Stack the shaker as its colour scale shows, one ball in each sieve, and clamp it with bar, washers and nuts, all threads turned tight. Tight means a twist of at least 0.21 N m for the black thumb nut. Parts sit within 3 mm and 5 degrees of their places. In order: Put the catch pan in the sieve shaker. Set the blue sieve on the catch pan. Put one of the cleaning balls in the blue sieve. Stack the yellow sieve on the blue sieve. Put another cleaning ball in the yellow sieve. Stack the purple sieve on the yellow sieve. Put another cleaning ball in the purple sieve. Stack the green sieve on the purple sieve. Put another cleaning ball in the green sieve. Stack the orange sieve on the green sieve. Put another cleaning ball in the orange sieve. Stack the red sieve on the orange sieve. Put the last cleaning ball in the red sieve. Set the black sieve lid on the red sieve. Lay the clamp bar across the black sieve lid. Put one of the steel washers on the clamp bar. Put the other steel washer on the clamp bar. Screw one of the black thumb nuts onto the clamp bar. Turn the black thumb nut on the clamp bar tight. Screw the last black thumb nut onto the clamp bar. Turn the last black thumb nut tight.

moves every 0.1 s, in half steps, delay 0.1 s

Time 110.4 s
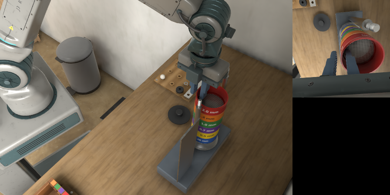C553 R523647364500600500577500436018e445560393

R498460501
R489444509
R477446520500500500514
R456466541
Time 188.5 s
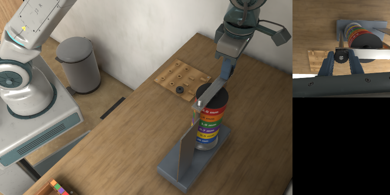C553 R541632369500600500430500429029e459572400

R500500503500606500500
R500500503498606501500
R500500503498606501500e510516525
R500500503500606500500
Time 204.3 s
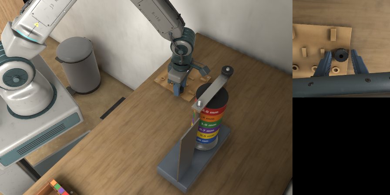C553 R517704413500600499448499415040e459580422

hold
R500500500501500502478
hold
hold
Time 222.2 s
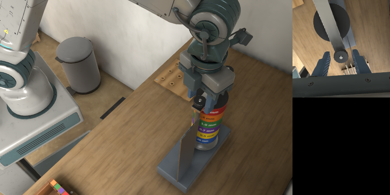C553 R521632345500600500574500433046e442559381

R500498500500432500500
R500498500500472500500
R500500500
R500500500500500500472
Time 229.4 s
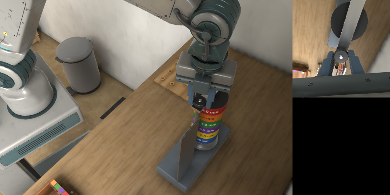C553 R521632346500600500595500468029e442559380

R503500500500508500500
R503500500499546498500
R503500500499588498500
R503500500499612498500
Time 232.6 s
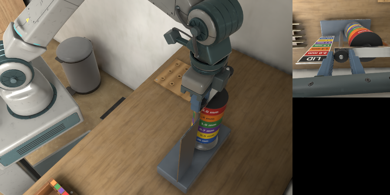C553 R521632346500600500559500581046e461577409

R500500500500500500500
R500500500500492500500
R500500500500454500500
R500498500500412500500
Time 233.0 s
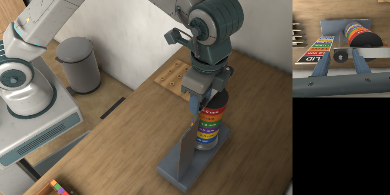C553 R521633346500600500555500584046e460576408

R500498500502390499500
R500500500502386499500e480474480
R499500498500384500500
R500500500500384500500
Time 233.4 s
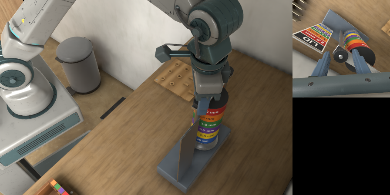C553 R521633346500600500480500598046e456570404

R500498500500384500500
R500498500500386500500
R500498500501386502500
R500500500501386502500
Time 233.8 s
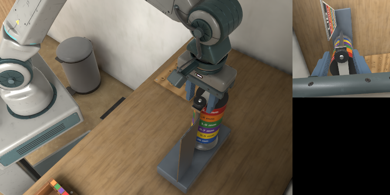C553 R521633346500600500414500550046e452565398

R500500500500384500500
R498500501502384499500e486488478
R500498500502386499500
R500500500501386502500
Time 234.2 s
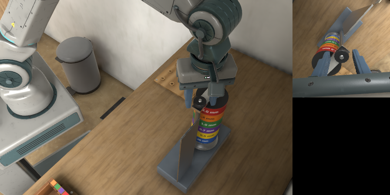C553 R521633346500600500405500469046e448562393

R500498500500386500500
R500500500500384500500
R500500500500384500500
R500500500500386500500
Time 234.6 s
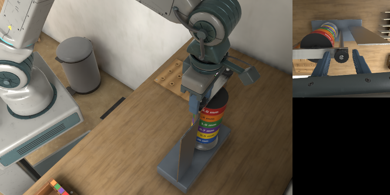C553 R521633346500600500459500409046e445560388

R499500498500386500500
R499498498500386500500
R500498500500384500500
R500500500500384500500
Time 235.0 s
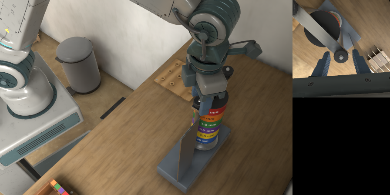C553 R521632345500600500540500408046e443559383

R500500500500386500500
R500500500500394500500
R500500500500432500500
R500500500500474500500
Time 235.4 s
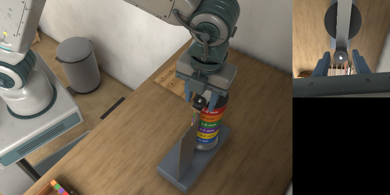C553 R521633346500600500593500463046e441558380

R500500500500496500500
R500500500500500500472
hold
hold
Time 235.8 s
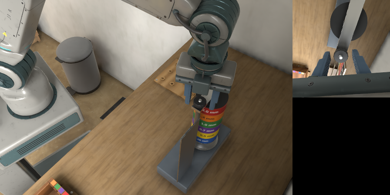C553 R521633346500600500595500468029e442558380

hold
R503500500500508500500
R503500500500544500500
R503500500500584500500
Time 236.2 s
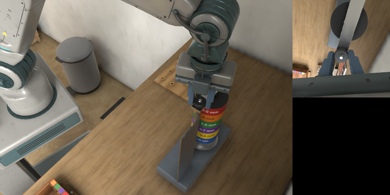C553 R521633346500600500593500463029e442559380

R503500500500606500500e511504524
R503500500500612500500
R503500500498612501500
R503500500500612500500
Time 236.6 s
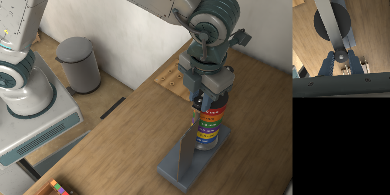C553 R521633346500600500543500410029e444559385

R503500500499612498500
R503500500499614498500
R503500500499614498500
R502500499497612500500
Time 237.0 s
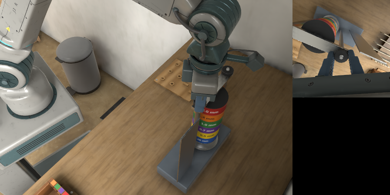C553 R521633346500600501464501407029e446560389

R502500499497612500500
R502500499497612500500
R502500499498612501500e518516529
R502500499500612500500
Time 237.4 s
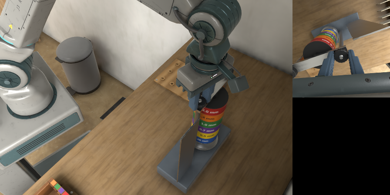C553 R521633346500600500408500461029e449563393

R502500499498612501500
R502500499497612500500
R502500499497612500500
R500502500500610500500
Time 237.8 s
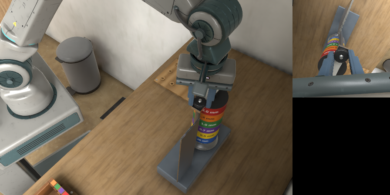C553 R521633346500600500408500540029e452566399

R500502500500610500500
R500502500498612501500e523526530
R500502500498612501500
R500502500498606501500
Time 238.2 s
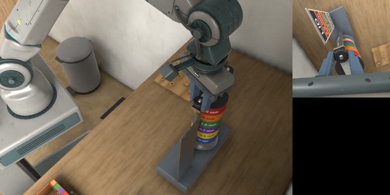C553 R521633346500600500464500593029e456570404

R500502500500570500500
R498502501500528500500
hold
hold
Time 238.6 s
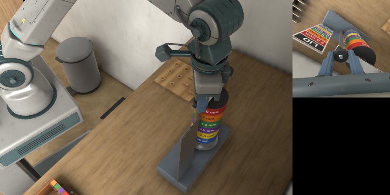C553 R521633346500600500503500600029e458572406

R498502501500534500500
R498502501500568500500
R500502500500582500500
R500502500500578500500
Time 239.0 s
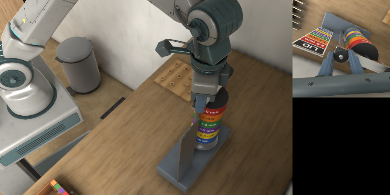C553 R521633345500600500533500595030e459574407

R500502500500552500500e514518512
hold
hold
hold
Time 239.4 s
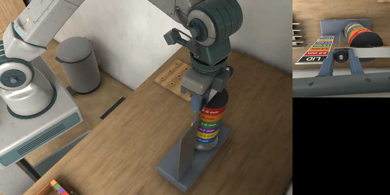C553 R521633345500600500559500581028e461577409

R498500501500500500512
hold
R500500500
hold
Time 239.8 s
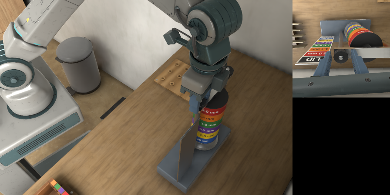C553 R521633346500600500559500581040e461577409

hold
hold
R500480500
R498458501
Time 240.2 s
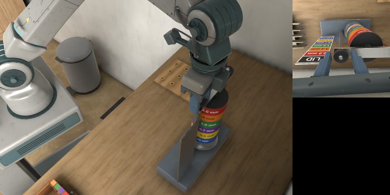C553 R521631346500600500559500581040e461576409

R489438509500490500500
R476432521500478500500
R458440537500470500500
R444456548500466500500
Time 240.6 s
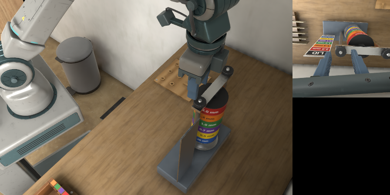C553 R517619350500600500548500588040e453569410

R446470544500470500500
R460480533501478502500
R479492516
R494498505
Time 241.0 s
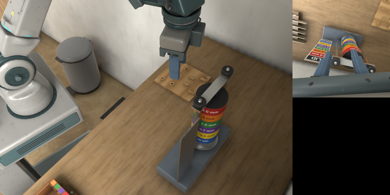C553 R508614357500600500533499594040e443563415

R500500500498500501500
hold
hold
hold
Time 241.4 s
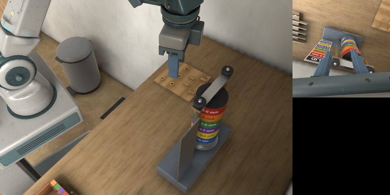C553 R508614357500600500533500594040e443563415

hold
hold
hold
hold
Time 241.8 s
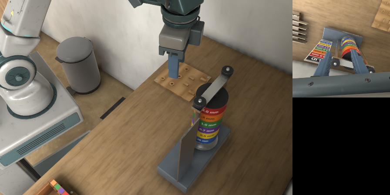C553 R508614357500600500533500594040e443563415

hold
hold
hold
hold
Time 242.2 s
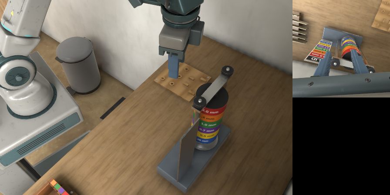C553 R508614357500600500533500594040e443563415

done
